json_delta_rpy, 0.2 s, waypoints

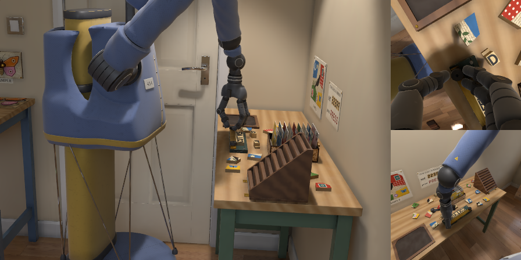R 480 69 870, 0 0 -100, 95 -31 0, 25, tips 0 -24 177, 15 23 178, -15 23 178. Base. Camera 824 -1874 1414, -24 93 -28, 97 26 3

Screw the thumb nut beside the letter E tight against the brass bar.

{"arm": {"position": {"x": -0.1, "y": -1.5, "z": -1.8}, "rotation": {"roll": 0.1, "pitch": 0.0, "yaw": 22.6}, "thumb": {"thumb_x": 0.0, "thumb_y": 0.4, "thumb_z": -0.9}, "index": {"index_x": 0.0, "index_y": 0.1, "index_z": -0.1}, "middle": {"middle_x": 0.0, "middle_y": 0.1, "middle_z": -0.1}}, "base": {"forward": 0.1, "left": 0.2, "turn_left": 0.0}}
